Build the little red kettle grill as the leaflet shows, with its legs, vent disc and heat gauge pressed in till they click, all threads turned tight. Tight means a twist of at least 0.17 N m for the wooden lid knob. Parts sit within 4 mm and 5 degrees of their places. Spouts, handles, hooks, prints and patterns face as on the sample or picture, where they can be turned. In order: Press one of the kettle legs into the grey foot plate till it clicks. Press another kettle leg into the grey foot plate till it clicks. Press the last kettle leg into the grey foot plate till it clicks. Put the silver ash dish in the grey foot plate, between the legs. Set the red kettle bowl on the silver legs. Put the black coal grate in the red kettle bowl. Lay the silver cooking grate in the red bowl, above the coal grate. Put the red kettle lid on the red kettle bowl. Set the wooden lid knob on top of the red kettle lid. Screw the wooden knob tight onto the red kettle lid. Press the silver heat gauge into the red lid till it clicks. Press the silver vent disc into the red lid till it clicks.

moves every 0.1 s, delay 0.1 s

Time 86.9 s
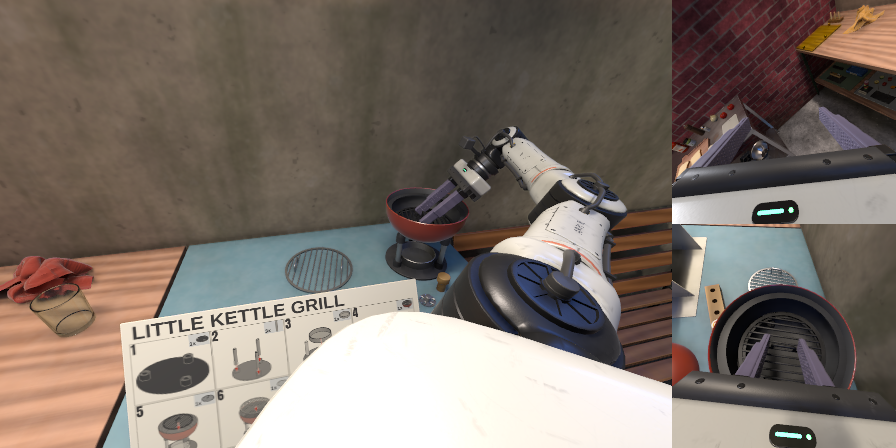C532 R559594414436577504506500600058e586548338 L415524125413550504526537589128e453470192 E435532

R500500500500500500500
hold
hold
hold
R503486499e499498503
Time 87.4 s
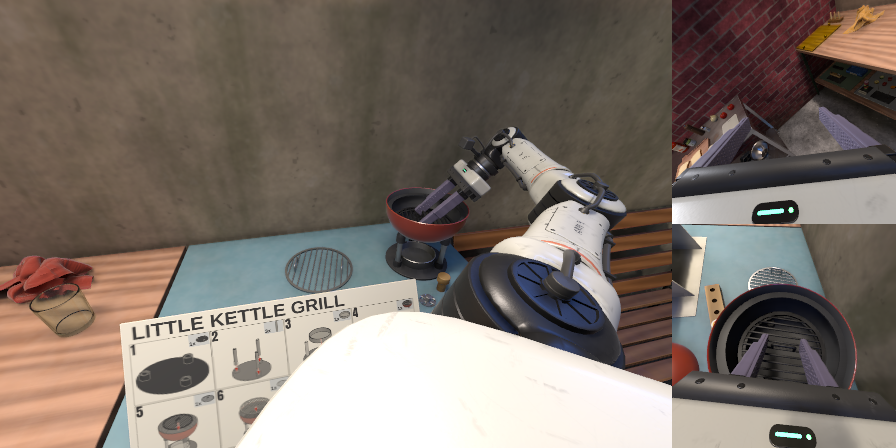C532 R559595414436577504506500600058e586548338 L415524125413550504526537589128e453470192 E435532

R505471499500500500470
R503464499500502500500
R498465499499505499500
R489473499499511499500
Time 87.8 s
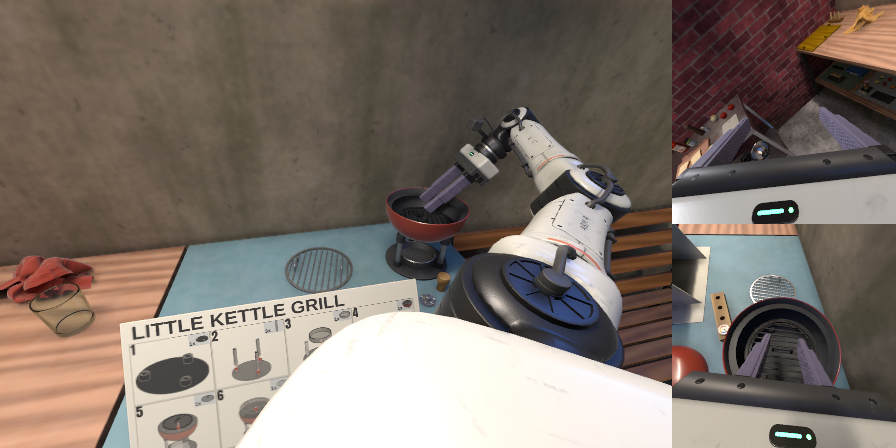C532 R560582414436577505509500600038e586544339 L415524125413550504525537589128e453470192 E435532

R480483498499516499500
R476490497498518499500
R475494498498519499500
R475497498498519500500e512506481
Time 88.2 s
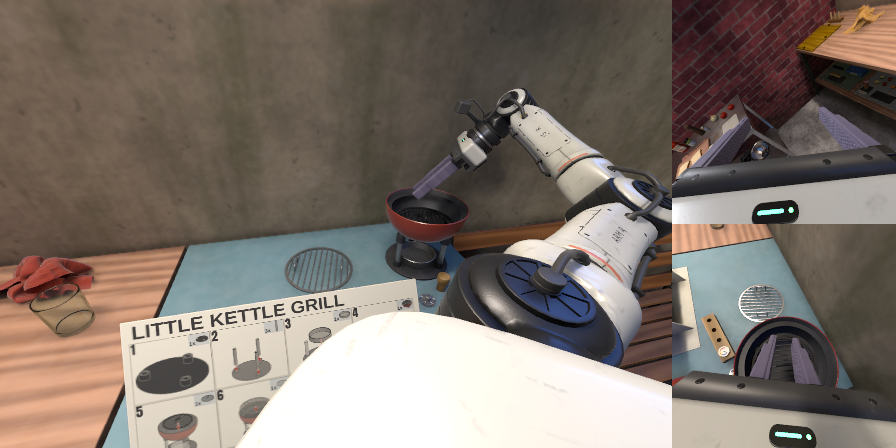C532 R551575413441579518532502595028e593544330 L415524125413550504525537589128e453470192 E435532

R475498497498518500500e509504485
R476499497498518499500e507500488
R477500497498519499500
R477500497498519499500
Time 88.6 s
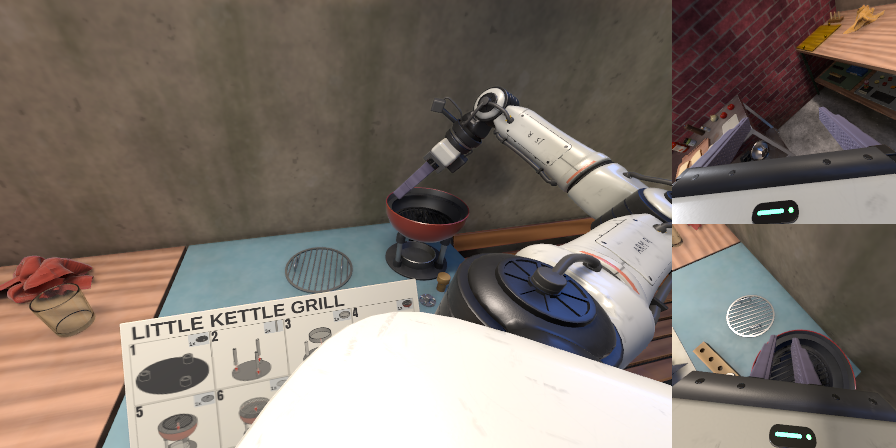C532 R539574412452581534561503579028e598544323 L415524125413550504525537589128e453470192 E435532

R477500497498518499500
R477500496498518499500
R477502496498519499500
R477504496498519499500
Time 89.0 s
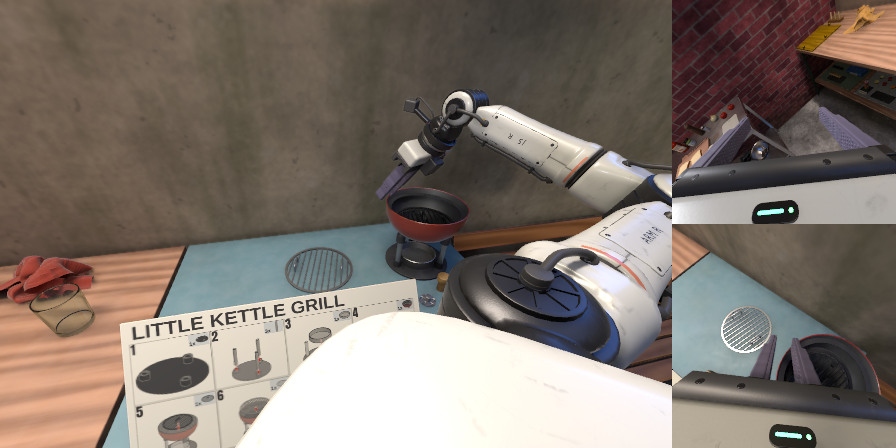C532 R530574410463583543579503562028e598540323 L415524125413550504525537589128e453470192 E435532

R477505496499519499500e491493514
R477510496499519499500
R477518496498518500500
R479531496498518499500
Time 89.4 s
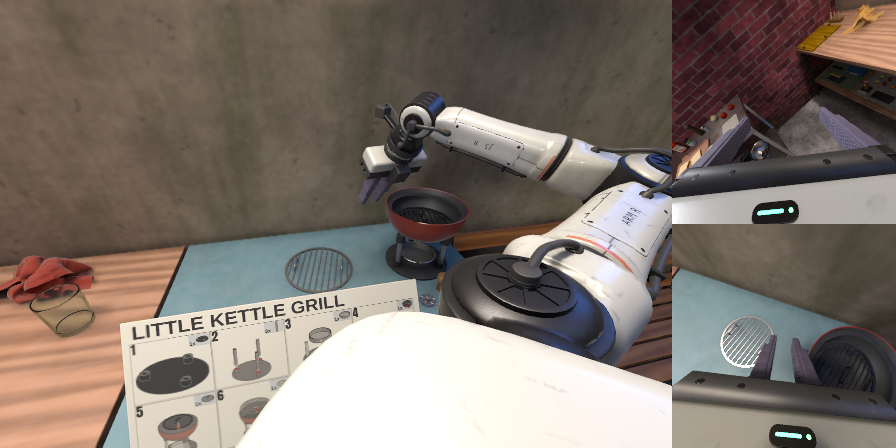C532 R519580408480584550594503533028e592535331 L415524125413550504526537589128e453470192 E435532

R480541496498518499500
R481547496498516499500
R483550496498514499500
R484550496499513499500
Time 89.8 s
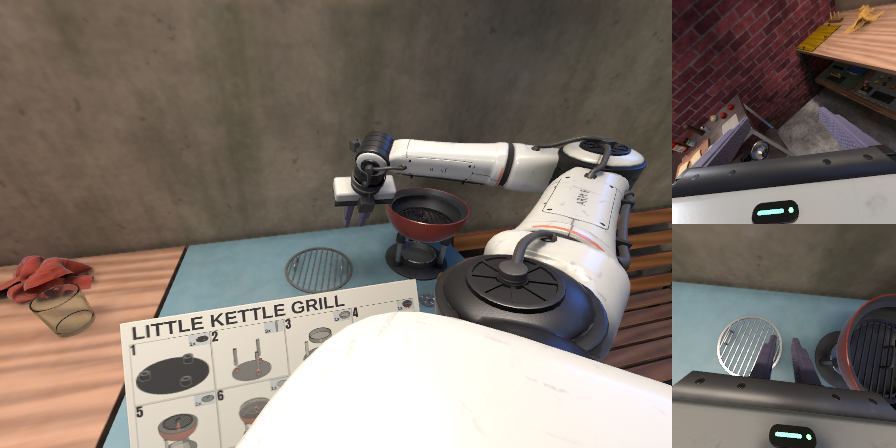C532 R510600407494586551600501509028e582534342 L415524125413550504526537589128e453470192 E435532

R486546496499512500500
R488537497499510500500
R492526498500507500500
R496513498500504500500
